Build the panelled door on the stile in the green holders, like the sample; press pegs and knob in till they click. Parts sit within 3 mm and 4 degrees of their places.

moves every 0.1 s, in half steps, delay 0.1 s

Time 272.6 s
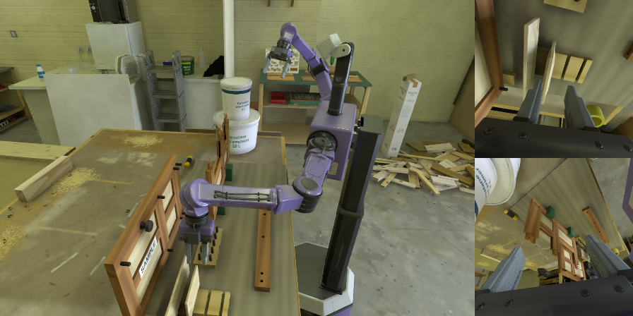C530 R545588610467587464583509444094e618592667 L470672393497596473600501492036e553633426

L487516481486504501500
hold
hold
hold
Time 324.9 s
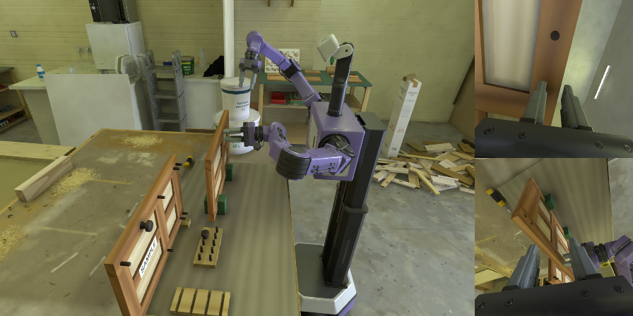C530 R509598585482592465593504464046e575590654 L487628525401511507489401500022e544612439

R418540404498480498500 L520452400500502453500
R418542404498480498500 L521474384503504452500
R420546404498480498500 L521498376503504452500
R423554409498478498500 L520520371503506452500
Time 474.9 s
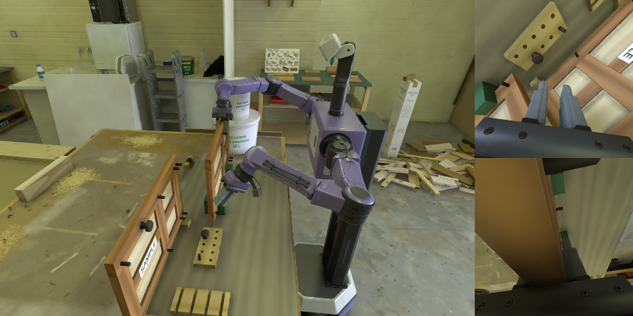C530 R482645553496593462600500490029e545606630 L483663448442581491433446448022e586631412

L477560416539506477500
L474556420541504477500
L469554425540504479500
L467550427540502479500
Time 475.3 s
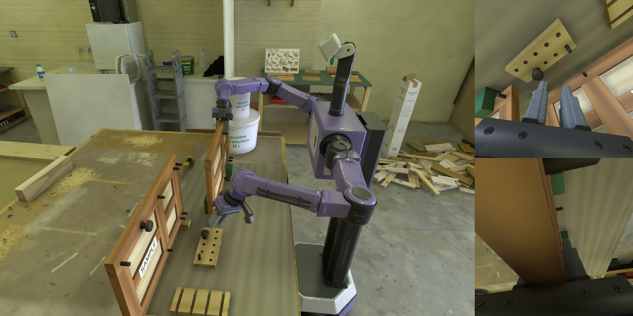C530 R482645553496593462600500490029e545606630 L480673434454588513425470441022e588632412

L465546426540502481500
L467542427536500480500
L473534436528500483500
L480524452519498487500
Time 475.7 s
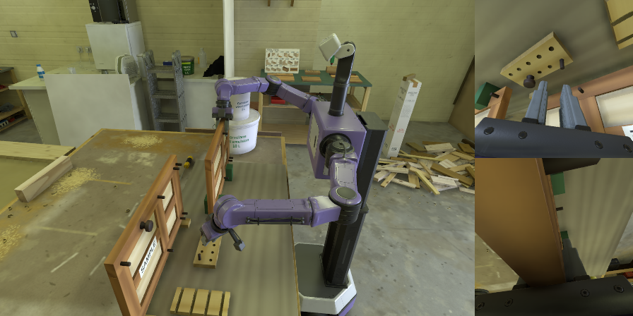C530 R482645553496593462600500490029e545606630 L475680421465587534422493438022e578633414

L487514471
hold
hold
hold
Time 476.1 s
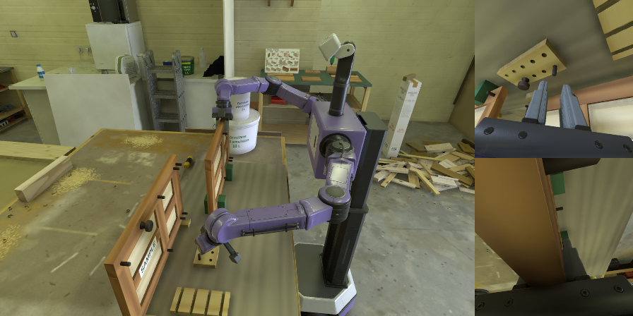C530 R482645553496593462600500490029e545606630 L474682416468587539422500437022e572633416

hold
L489518504
L484534511
L476556522
L470570529
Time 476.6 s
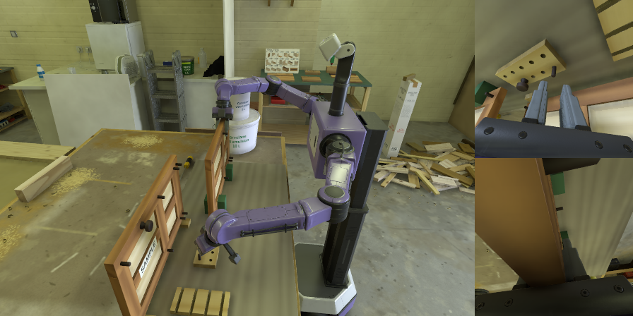C530 R482645553496593462600500490029e545606630 L473685417468587539423500437022e571634416

L470574533
L472568529
L477554524
L483542517e482520509
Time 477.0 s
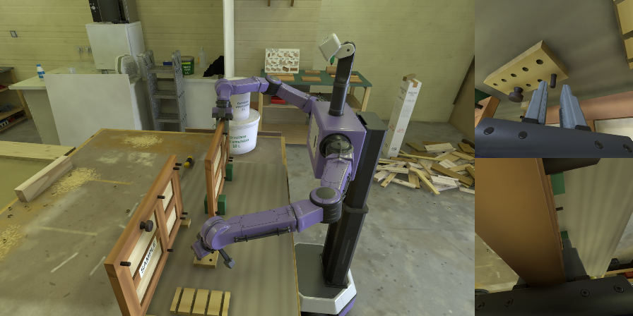C530 R482645553496593462600500490029e545606630 L469696422468587539423500437022e567636418

L488526512
hold
hold
L496504501498500498478
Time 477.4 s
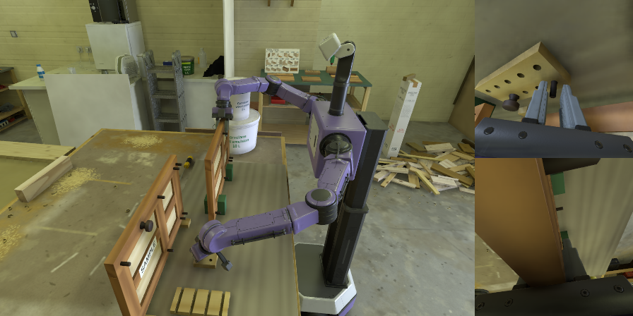C530 R482645553496593462600500490029e545606630 L467701424468587539423500437022e565639420

hold
hold
L496502501
hold
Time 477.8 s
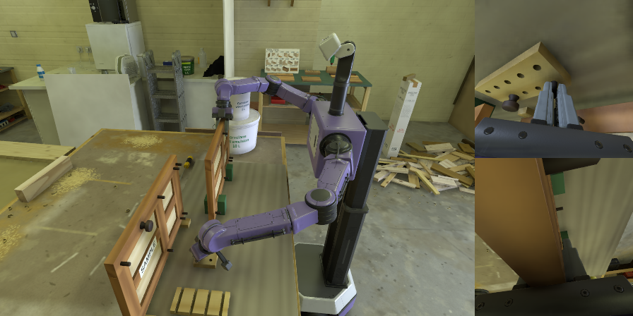C530 R482645553496593462600500490029e545606630 L467701424469587538423500437009e564639420

hold
L496482501
L496462501
L496442499
L496438501498502502500
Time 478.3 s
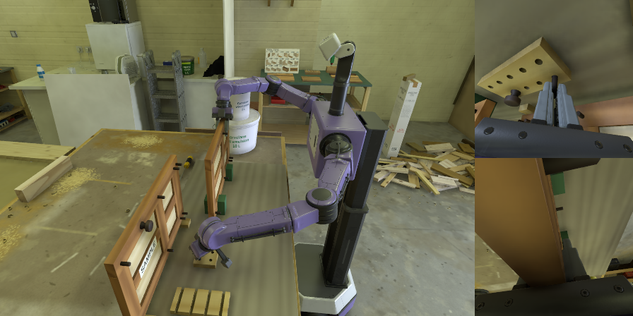C530 R482645553496593462600500490029e545606630 L467698424469587538423500437009e565638419

L501442504492510511500
L506450509485518518500
L514454515479524525500
L517454519477528526500
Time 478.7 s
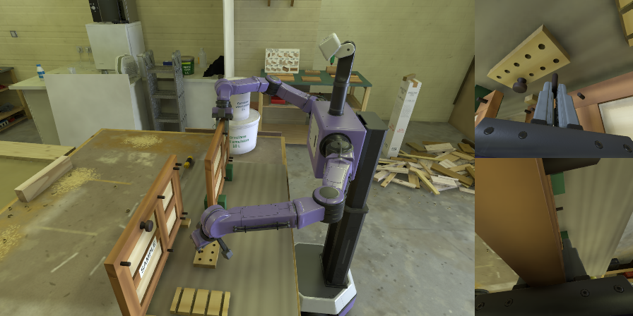C530 R482645553496593462600500490029e545606630 L468687425465587535419491442009e568635418

L520454522477530528500
L520454526477530528500
L519454528475530528500
L517456530475528528500
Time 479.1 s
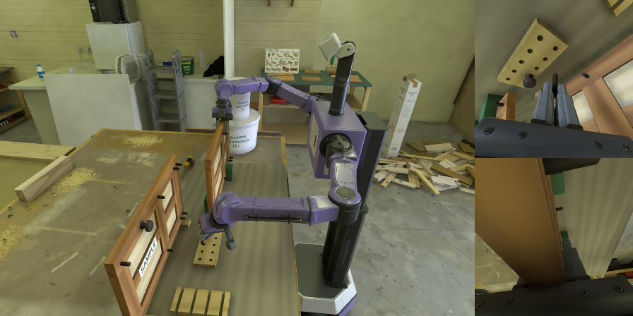C530 R482645553496593462600500490029e545606630 L472679428456585529414470459009e578633414

L517456530475528528500
L517456532474528530500
L516454533474530530500
L514456535474530530500
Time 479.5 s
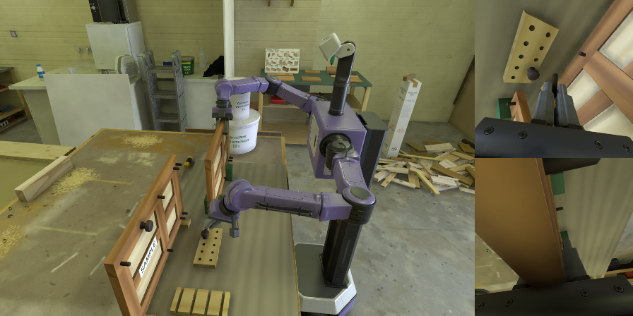C530 R482645553496593462600500490029e545606630 L476671433446581524416450480009e587631412

L514456537477528528500
L513456539477528528500
L513456539477528528500
L513456541476528530500
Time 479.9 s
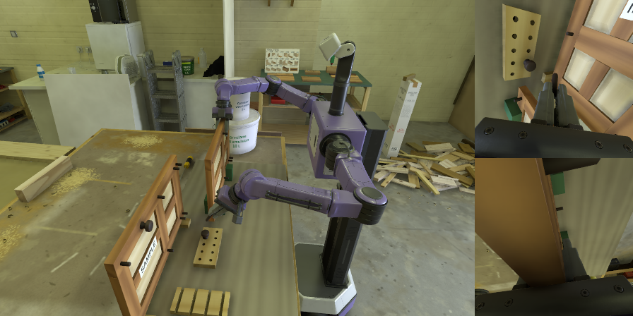C530 R482645553496593462600500490029e545606630 L479663439436574523424434502009e595631412

L514456543476528530500
L514458545476528530500
L516458548476528530500
L515458550476528530500
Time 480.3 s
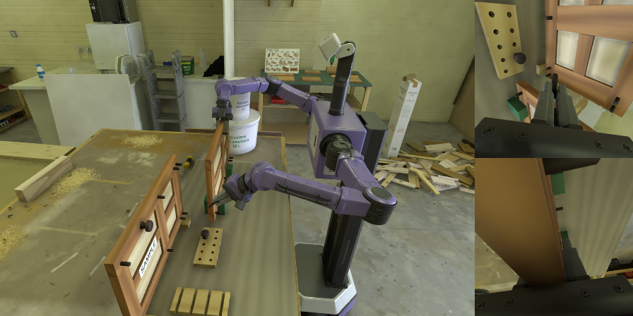C530 R482645553496593462600500490029e545606630 L483655446428565524439424523009e601631412

L515458554476528530500
L515458554476528530500
L516458556476530530500
L516458558476530530500
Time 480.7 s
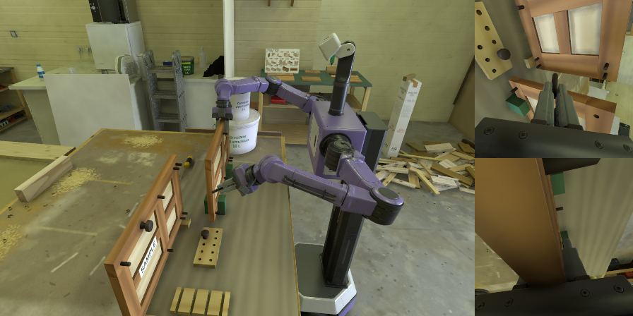C530 R482645553496593462600500490029e545606630 L486647455421555528459420543009e606631412

L517460560476530530500
L517462560476528530500
L519464560476528530500
L517466560478528531500
